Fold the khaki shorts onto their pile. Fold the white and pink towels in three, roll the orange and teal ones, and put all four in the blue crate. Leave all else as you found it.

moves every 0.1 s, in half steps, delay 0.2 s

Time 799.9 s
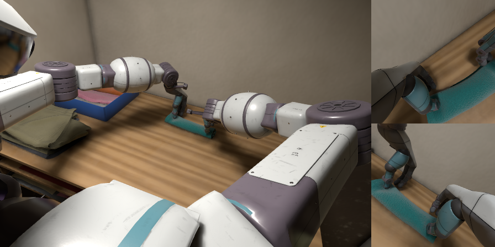C536 R543657470503597522528478593033t521532653i530585655m506584654e584562340 L505661495496597478453479414032t521468654i530416655m506415654e403585417

R508504521490500503500
R509504520490500503500
R509500520492500503500
R511502522492500503500t500500501e478490521
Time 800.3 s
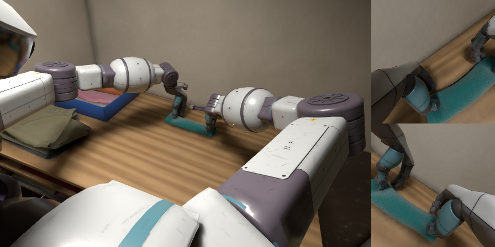C536 R545658474501599516529484595033t521532653i530585655m506584654e580560345 L505661495496597478453479414032t521468653i530416655m506415654e403585417

R508502519491500501500 Lt500499500
R506500515494500502500
R503500508496500501500t500501500
hold
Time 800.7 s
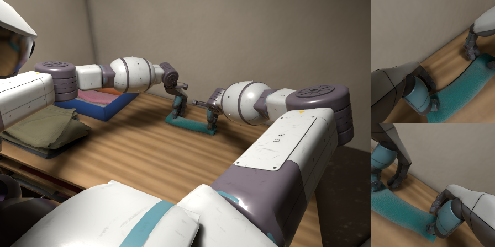C536 R546658477499599510529491595033t521531653i530585655m506585654e575558349 L505661495496597478453479414032t521468653i530416655m506415654e403585417

R501498502
Rt500501499
hold
Rt500501499
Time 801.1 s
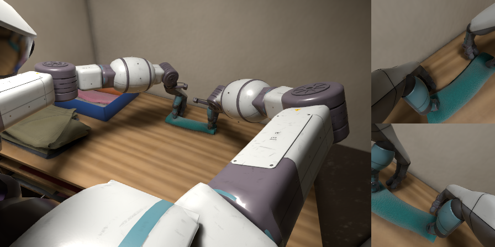C536 R547658479499600507529494596033t521531654i530585655m506584654e574558350 L505661495496597478453479414032t521468653i530416655m506415654e403585417

Rt500500499i500501500m500501500 Lt500501500i500499500m500499500
R501500502t500496500i500504500m500504500 L500500500t500506500i500495500m500495500
R501496502501500502500t500491500i500508500m500508500 L500496500503500500500t500511500i500492500m500492500
R500492500501498502500t500486500i500510500m500510500 L500492500504498502500t500515500i500489500m500490500
R500488500t500483500i500511500m500511500 L500488500504498502500t501517499i500489500m500489500
R500484500501496502500t500485500i500511500m500511500 L500486497506498501500t501518499i500489500m500489500
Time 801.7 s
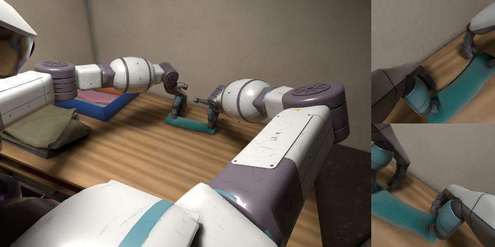C536 R547657479498600508529493596043t521527653i530590655m506590654e575558350 L505660496495598479453479414045t521475653i530410655m506410654e403585417

R500484500501494502500t500490500i500511499m500512500 L499484498508496501500t500511500i500489500m500488500
R502488499500494503500t500492500i500511499m500512500 L499484498510496500500t500507501i500489500m500489500
R502490499500494503500t500493500i500510500m500510500 L499486498510494500500t500504501i500490500m500490500
R504492499501492502500 L498488497510492500500t500503500e483484504
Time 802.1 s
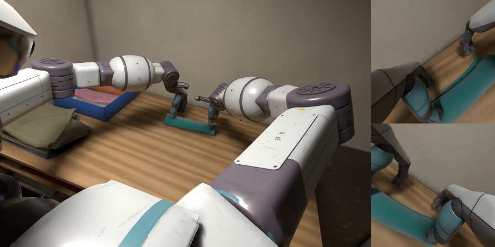C536 R547654479497600508525493596073t521510653i530604655m506604654e576557348 L505657495495599484456483412077t522493653i530396655m506396654e401583418

R506494498501490502500m500503500e505494494 L499486496512492499500e483482504
R508496497501490502500 L498484494513492501500
R508492497501490502500 L497486492513492501500
R505498494500488503500 L496494491512492499500
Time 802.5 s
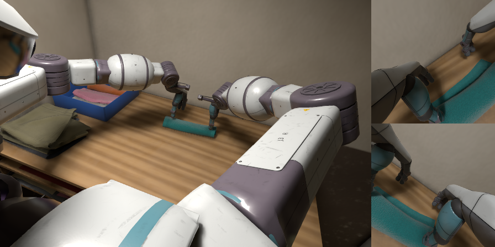C536 R548653479495600508520493598087t521504653i530612655m506612654e577556347 L505654495496600492460491409088t522496653i530388655m506388654e397580418

R504500495500488503500 L497498490512492499500
R502500496501490502500 L497498490510492500500
R503500493501492502500 L496498488510492500500
R501500492500492503500 L495500486508492501500
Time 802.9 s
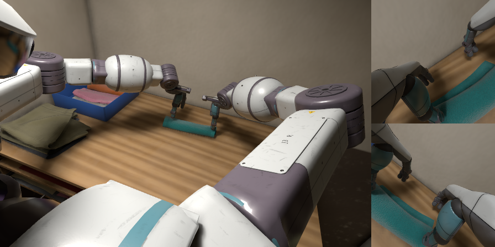C536 R549652478494599508512493599088t521504653i530612655m506612654e579557345 L504653494496600499465498406088t521497653i530388655m506388654e394579418

R500500490498492501500 L494500482510494503500
R499502491498492501500 L494500482507494503500
R499502491501494502500 L494502485505494504500
R498502494501496502500 L496502488
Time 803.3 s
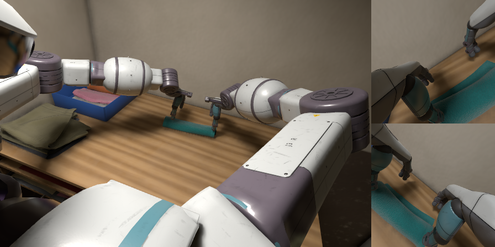C536 R549652476493599507506493600088t521504653i530612655m506612654e581557344 L503653490495600507471505404088t521497653i530388655m506388654e392579418

R499500496500496500500 L499502491501498502500
hold
hold
hold
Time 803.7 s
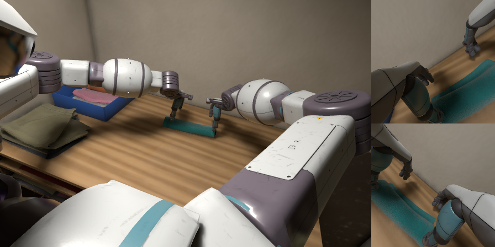C536 R549652475492599507502493600088t521504653i530612655m506612654e582558342 L502653488494599509473507404088t521497653i530388655m506388654e391579418

hold
Rt500505500i500498500m500497500 L500500497502500499500t500495500i500502500m500503500
R498500497503502500500t500509500i500494500m500493500 L499500496t500492500i500506500m500507500
R495502493t500511500i500491500m500490500 L497502492503502498500t500489500i500509500m500510500e488494501
R494502487504502499500t500512500i500489500m500489500e505486494 L495502489505504497500t500488500i500511500m500511500
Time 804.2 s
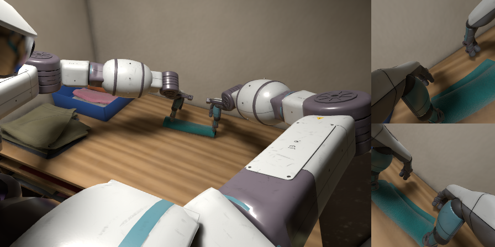C536 R549652475492599507502493600085t521506653i530611655m506611654e582558342 L502653488494599509474507404085t522495653i530389655m506389654e391579418

R492502486506504498500t500512500i500489500m500489500 L492500486507504495500t500488500i500511500m500511500
R490500485508504497500t500510500i500489500m500489500 L491502484505504494500t500490500i500511500m500511500
R487502485508504497500t500509500i500489500m500489500 L493502483505504494500t500491500i500511500m500511500
R490502485508502497500t500508500i500489500m500490500 L493504483505504494500t500492500i500511500m500511500
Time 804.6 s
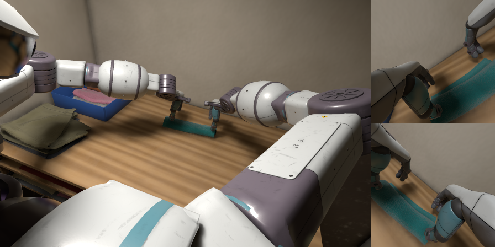C536 R547652472493599511505489599057t521520653i530598655m506597655e583556341 L501653486497599513472512405058t522481653i530402655m506402655e387579418

R491502484508502497500t500507500i500494500m500495500 L493502483505504494500t500492500i500506500m500505500
R490504485506504498500t500502500i500496500m500496500e513514484 L493504483505504494500t500498500i500505500m500504500
R490504485507504500500t500502500e513516484 L493502483507504495500t500498500i500502500
R490502485509504499500t500500499i500497500e514518482 L493502483505504494500t500501500i500503500
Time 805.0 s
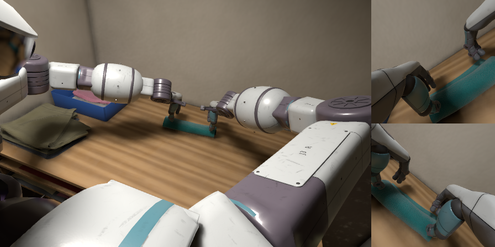C536 R545653469495598517506483598037t521529653i530587655m506587655e587558337 L500654482502598517469517406038t522471653i530413655m506413655e381580417

R488504484508504497500t500505499i500495499m500498499e514524482 L493504483505504494500t500495499i500504499m500502499
R490504485508504497500t500501500i499500500m499500500 L493504483505504494500t500498500i500500499m500501500
R491500487508504497500t500502500i500499499m500499499 L494500485507504493500i500499500m500499500
R488504484506502498500t500499501i500502500m500501500 L493504483505504494500m500499501
